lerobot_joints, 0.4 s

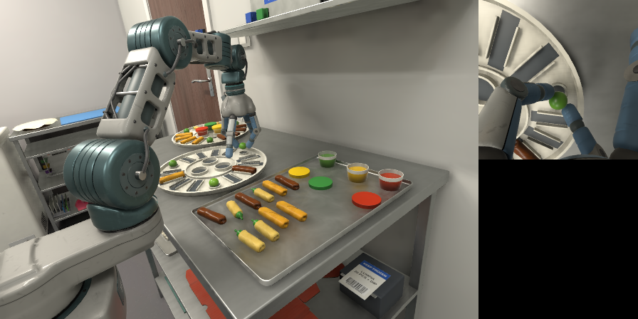R joints -1 -28 37 70 -1 74 84, 634 237 43, 0 0 -100, 59 -81 0, 22, tips 0 -20 157, 114 0 146, 0 20 158, -114 0 146. Torso joints 470. Base. Camera 187 -472 320, 48 80 -37, 82 -56 -14
{"j1.pos": -1.2, "j2.pos": -28.5, "j3.pos": 36.5, "j4.pos": 69.8, "j5.pos": -0.5, "j6.pos": 73.6, "j7.pos": 84.3, "grip.pos": 14, "thumb_x.pos": 0.0, "thumb_y.pos": -20.4, "thumb_z.pos": 157.4, "index_x.pos": 114.1, "index_y.pos": 0.0, "index_z.pos": 146.1, "middle_x.pos": 0.0, "middle_y.pos": 20.3, "middle_z.pos": 157.8, "ring_x.pos": -114.0, "ring_y.pos": 0.0, "ring_z.pos": 146.0, "t1.pos": 469.8, "forward.pos": 0.0, "left.pos": 0.0, "turn_left.pos": 0.0}

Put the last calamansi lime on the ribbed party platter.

{"j1.pos": -0.9, "j2.pos": -28.9, "j3.pos": 37.3, "j4.pos": 71.2, "j5.pos": -0.5, "j6.pos": 71.5, "j7.pos": 84.3, "grip.pos": 4, "thumb_x.pos": 0.0, "thumb_y.pos": -17.9, "thumb_z.pos": 156.6, "index_x.pos": 114.2, "index_y.pos": 0.0, "index_z.pos": 146.1, "middle_x.pos": 0.0, "middle_y.pos": 16.9, "middle_z.pos": 156.5, "ring_x.pos": -114.3, "ring_y.pos": 0.0, "ring_z.pos": 145.7, "t1.pos": 469.8, "forward.pos": 0.1, "left.pos": 0.0, "turn_left.pos": 0.0}
